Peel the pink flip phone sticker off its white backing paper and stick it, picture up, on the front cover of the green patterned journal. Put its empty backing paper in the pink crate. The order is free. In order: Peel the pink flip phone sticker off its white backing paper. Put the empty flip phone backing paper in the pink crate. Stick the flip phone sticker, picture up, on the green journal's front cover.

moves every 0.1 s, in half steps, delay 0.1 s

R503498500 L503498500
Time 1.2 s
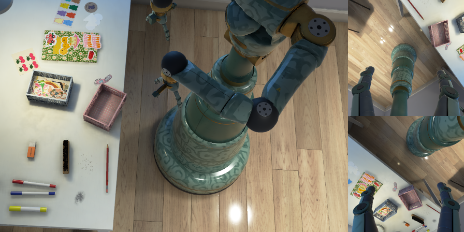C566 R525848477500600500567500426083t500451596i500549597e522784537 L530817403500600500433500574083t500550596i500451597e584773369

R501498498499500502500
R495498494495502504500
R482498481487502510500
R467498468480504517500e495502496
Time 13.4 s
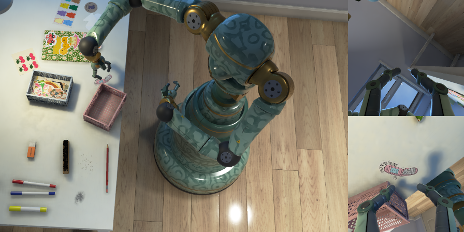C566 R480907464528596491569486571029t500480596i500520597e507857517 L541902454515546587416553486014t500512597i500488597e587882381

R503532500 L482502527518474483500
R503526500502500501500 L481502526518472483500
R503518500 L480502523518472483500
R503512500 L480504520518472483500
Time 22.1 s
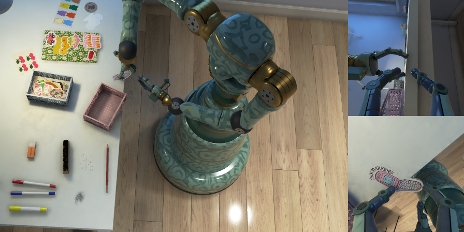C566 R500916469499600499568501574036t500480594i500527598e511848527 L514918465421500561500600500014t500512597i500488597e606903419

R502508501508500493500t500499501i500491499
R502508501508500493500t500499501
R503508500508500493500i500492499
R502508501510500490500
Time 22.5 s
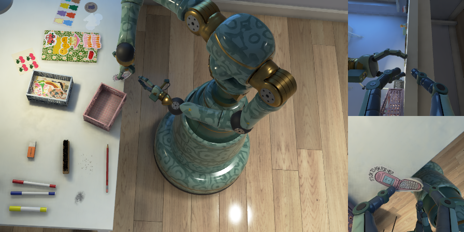C566 R500916469504600504567494574035t500480593i500526598e511851525 L514918465421500561500600500014t500512597i500488597e606903419

R502506501514500488500t500498501
R502506501514500488500i500494500
R502506501514500488500t500497501i500495500
Ri500496500
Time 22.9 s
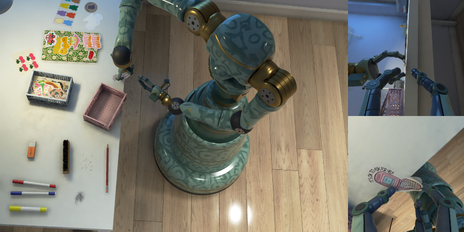C566 R500915469511599512567484573033t500481593i500525598e510855523 L514918465421500561499600500014t500512597i500488597e606903419

R503508502504500495500i500497500
hold
hold
R503506502508500493500
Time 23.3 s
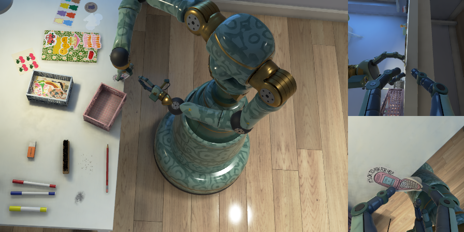C566 R500915469513598514566481572033t500481592i500525598e510856522 L514918465421500561499600500014t500512597i500488597e606903419

R503506502513500490500
R502506501513500490500
R503506502513500490500i500498500
R503506502510500490500
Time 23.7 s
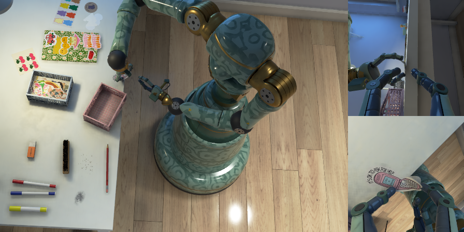C566 R500915469519596521565471571032t500481592i500524598e509860519 L514918465421500561499600500014t500512597i500488597e606903419

R503506502509500492500t500496502
R505506504508500493500
hold
hold
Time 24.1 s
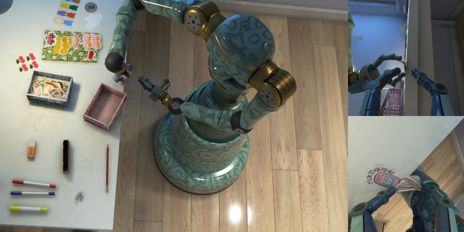C566 R500915469523594525564466570031t500482592i500524598e509861517 L514918465421500561499600500014t500512597i500488597e606903419

hold
Ri500488499
Ri500486499
hold
R504508501i500489499
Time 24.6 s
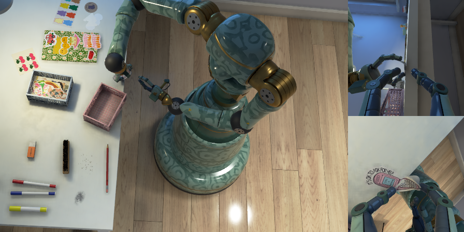C566 R500915469523594525564466569030t500481592i500521598e509861517 L514918465421500561499600500014t500512597i500488597e606903419

Ri500491499
Ri500493499
hold
hold
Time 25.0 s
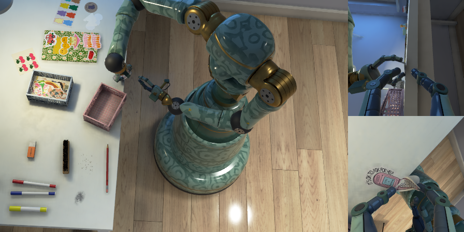C566 R500915469523594525564466569027t500481592i500520598e509862517 L514918465421500561500600500014t500512597i500488597e606903419

hold
Ri500491499
Ri500487497
hold
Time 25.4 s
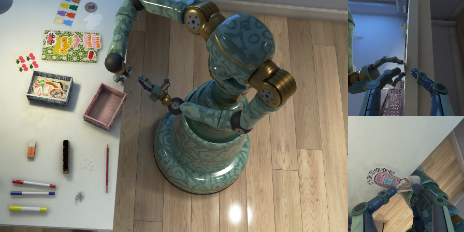C566 R500915469523594525564466569019t500482591i500512597e509862517 L514918465421500561499600500014t500512597i500488597e606903419

hold
Ri500495498
Ri500493497
Ri500491495
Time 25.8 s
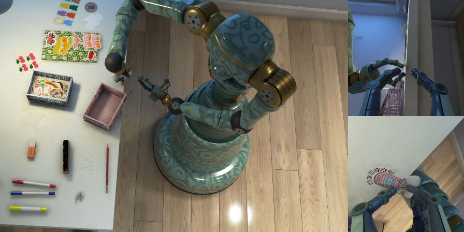C566 R500915469523594525564466569012t500482591i500505596e509862517 L514918465421500561499600500014t500512597i500488597e606903419

Ri500489494
Ri500487493
Ri500486492
Ri500486491
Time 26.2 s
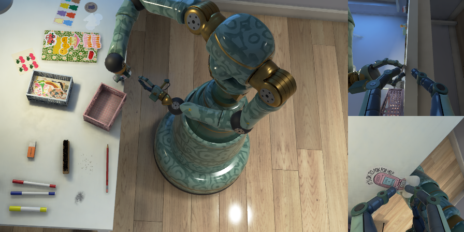C566 R500915469523594525564466569010t500481591i500503595e509862517 L514918465421500561499600500014t500512597i500488597e606903419

Ri500486491
hold
Le496498492
Le492498484
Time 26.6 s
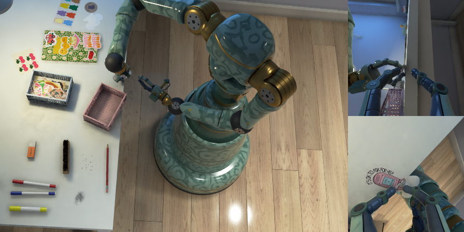C566 R500915469523594525563466569008t500481591i500500594e509862517 L514917465421500561499600500014t500512597i500488597e606903418

Le490498480
L500498500e489496482
L495500504500502500500e484496491
L488500509500504500500
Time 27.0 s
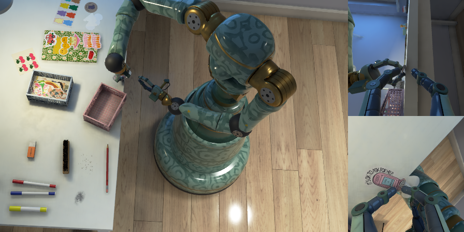C566 R500915469523594525563466569005t500482591i500499593e509862517 L514917465421500561499600500014t500512597i500488597e604903415

L478500516500506500500
L473500520500508500500
L477500518501506498500
L482500514501504498500
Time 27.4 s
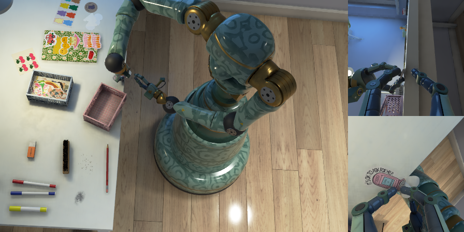C566 R500915469523594525563466569004t500483591i500497592e509862517 L509918469424500565500600500014t500512597i500488597e598901417

L486500512500502500500
L490498510
L494498508
L496498505
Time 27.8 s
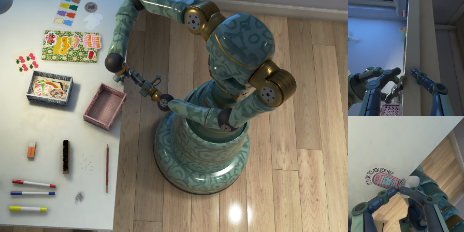C566 R500915469523594525563466569002t500483591i500496591e509862517 L506918471425500566500600501014t500512597i500488597e594900419

hold
L500498500
hold
L502498501
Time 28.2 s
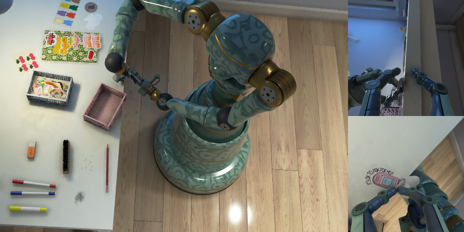C566 R500915469523594525563466569001t500483591i500495591e509862517 L505918472425500566500600500014t500512597i500488597e593899420

Lt500494500i500506500
L504496501
L504494501499500502500t500494500
Lt500494500i500506500
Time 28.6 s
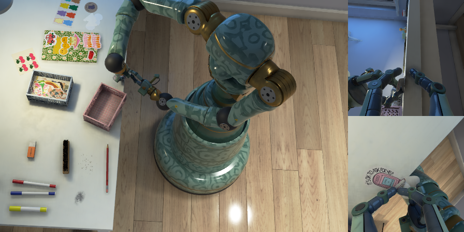C566 R500915469523594525563466569000t500483591i500494590e509862517 L505918472425500566500600500005t500507597i500492597e593899420

Ri500515507 Lt500495500i500506500
Ri500513508 Lt500496498i500507497
Ri500515508 Lt500492494i500512492
Ri500523510 Lt500487491i500517487
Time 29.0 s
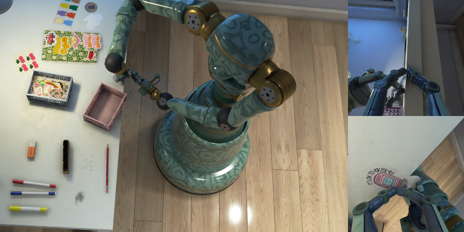C566 R500915469523594525563466569000t500484591i500493589e509862517 L505918472425500566500600500000t500505597i500496597e593899420

Ri500528511 Li500516489
Rt500494502i500528510 L501498498t500487493i500515491
Rt500495502i500529509
R505506504t500497501i500519507
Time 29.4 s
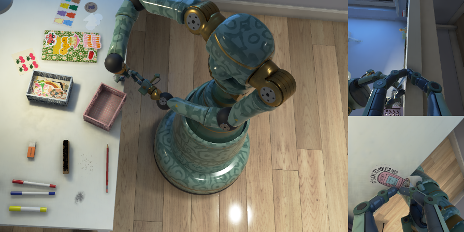C566 R500915469523594525564466569002t500483592i500496591e509862517 L505918472425500566500600500000t500504596i500498595e593899420

R505500504t500499500i500504502
R506496505500498500500t500501500i500497499
R508492503495492504500t500499504i500515505
R508490503491484506500
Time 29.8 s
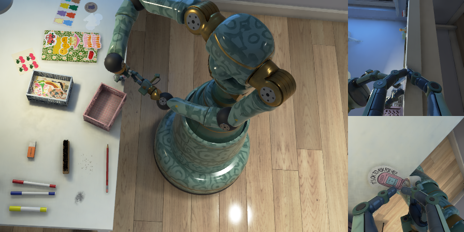C566 R500914469523594525563467570003t500483592i500496591e509861518 L505918472425500566500600500000t500504596i500498595e593900420

R506488505486476509500t500500504
R508490506483472510500t500502501
R510490507480470510500t500504500
R508490506480470510500t500503499i500498499
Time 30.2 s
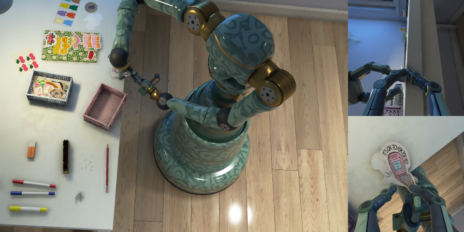C566 R501912470514597518552477582017t500482596i500510596e509856521 L505917472425500566500600500000t500504596i500498595e593899420

R507492508482470511500t500507497i500488495
R507492508482472511500t500501501i500502501
R508492506484476508500
R506494505488482506500i500508503
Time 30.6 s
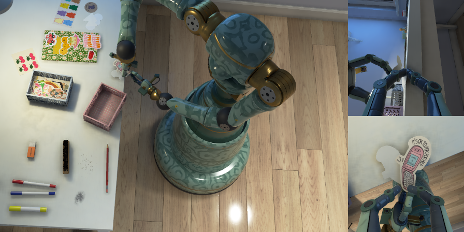C566 R502911471503600504532495595009t500487595i500508595e511844528 L505917472425500566500600500000t500504596i500498595e593899420

R503496502494490505500
R503496500499496502500
R503498500
hold
